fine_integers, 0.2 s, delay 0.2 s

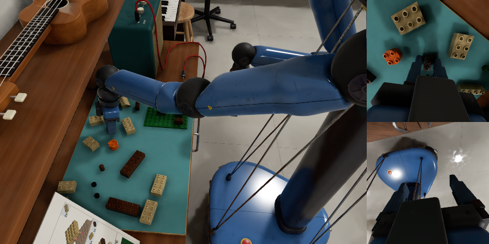R 191 -216 741, 0 0 -100, 0 -100 0, 94. L 629 -68 730, 13 6 -99, 36 -93 0, 29. Base. Camera 331 558 1510, 4 -65 -76, -100 -8 1
19112,-21590,74060,31415,0,-7,9400,62886,-6809,72981,-30508,-5713,-2193,2932,0,0,0

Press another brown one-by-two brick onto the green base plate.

19108,-21586,74062,31415,0,-3,9400,62914,-6818,72969,-30510,-5711,-2192,328,-6,-5,1
